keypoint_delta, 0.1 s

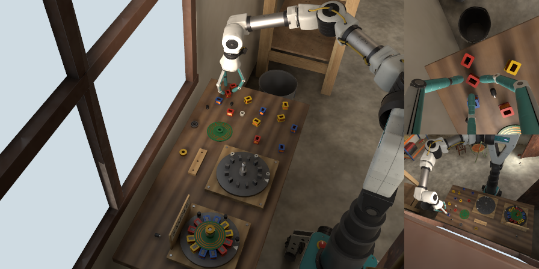R 103 1343 1363, -3 100 8, 27 9 -96, 38, tips 0 -26 199, 22 13 200, -22 13 200. Base. Camera 1386, 0 77 64, 100 0 0

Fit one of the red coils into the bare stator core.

R501520499501500505503500496t500500500i500500500m500500500 B500500500
